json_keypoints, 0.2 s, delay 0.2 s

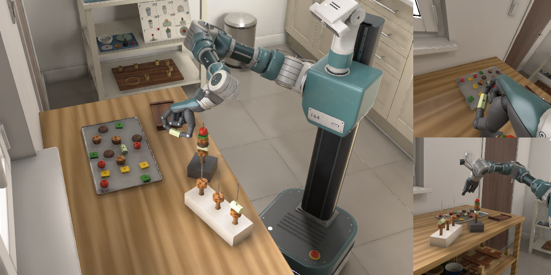R 557 -267 959, 42 1 -91, 11 -99 4, 19, tips 17 23 106, 17 69 107, 6 45 65, -10 41 58, -22 41 53. Base. Camera 1335 469 1820, -61 -48 -63, -63 77 2
{"arm": {"points": [506.9, -268.6, 1068.2, 555.2, -247.8, 958.7, 559.5, -286.3, 960.1], "thumb": [16.7, 23.2, 106.1], "index": [17.0, 69.4, 107.2], "middle": [6.2, 44.6, 65.5], "ring": [-10.3, 41.3, 58.4], "little": [-21.6, 40.5, 53.0]}, "base": [0.0, 0.0, 0.000]}

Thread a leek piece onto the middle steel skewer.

{"arm": {"points": [505.0, -179.2, 1101.3, 550.4, -152.4, 992.1, 559.6, -186.2, 993.3], "thumb": [16.5, 24.6, 105.2], "index": [17.0, 65.6, 106.1], "middle": [6.3, 44.7, 65.5], "ring": [-10.5, 41.6, 58.2], "little": [-20.3, 40.3, 53.5]}, "base": [0.0, 0.1, 0.000]}
